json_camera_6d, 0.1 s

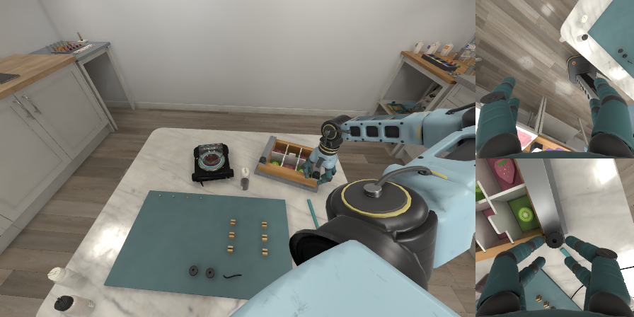R 294 65 717, 0 70 71, 78 45 -44, 31, tips 18 -23 131, 19 23 131, -19 23 131, -19 -23 131. L -481 202 51, 0 70 71, 85 -38 37, 112, tips 19 66 131, 19 -66 131, -19 -66 131, -19 66 131. Base. Head -43 46. Camera 653, 0 -70 -71
{"right": {"position": [0.294, 0.065, 0.717], "rotation": [0.623, -0.559, 0.547, 0.782, 0.446, -0.436], "gripper": 0.031, "thumb": [0.018, -0.023, 0.131], "index": [0.019, 0.023, 0.131], "middle": [-0.019, 0.023, 0.131], "ring": [-0.019, -0.023, 0.131]}, "left": {"position": [-0.481, 0.202, 0.051], "rotation": [-0.530, -0.606, 0.593, 0.848, -0.377, 0.373], "gripper": 0.112, "thumb": [0.019, 0.066, 0.131], "index": [0.019, -0.066, 0.131], "middle": [-0.019, -0.066, 0.131], "ring": [-0.019, 0.066, 0.131]}, "base": [0.000, 0.000, 0.000], "head": [-0.750, 0.795]}

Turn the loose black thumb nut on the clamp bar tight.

{"right": {"position": [0.305, 0.068, 0.715], "rotation": [0.036, -0.713, 0.700, 0.999, 0.026, -0.025], "gripper": 0.031, "thumb": [0.018, -0.024, 0.131], "index": [0.019, 0.023, 0.131], "middle": [-0.019, 0.024, 0.131], "ring": [-0.019, -0.023, 0.131]}, "left": {"position": [-0.481, 0.202, 0.051], "rotation": [-0.530, -0.606, 0.592, 0.848, -0.377, 0.373], "gripper": 0.112, "thumb": [0.019, 0.066, 0.131], "index": [0.019, -0.066, 0.131], "middle": [-0.019, -0.066, 0.131], "ring": [-0.019, 0.066, 0.131]}, "base": [0.000, 0.000, 0.000], "head": [-0.750, 0.794]}
